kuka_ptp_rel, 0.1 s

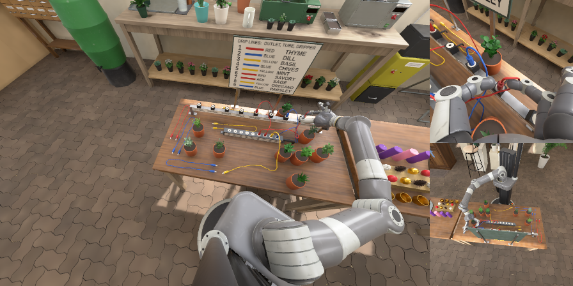R joints 48 105 97 74 127 -60 -126, 821 73 141, 40 71 -59, 89 -46 5, 22, tips 0 -24 159, 30 121 160, 0 21 160, -30 120 161. Torso joints 746. Base. Head 35 61. Camera -6 194 858, 40 28 -87, 57 -82 0

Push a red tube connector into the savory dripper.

GRIP(28.7)
SET_thumb({thumb_x 0.0, thumb_y 1.3, thumb_z -0.6})
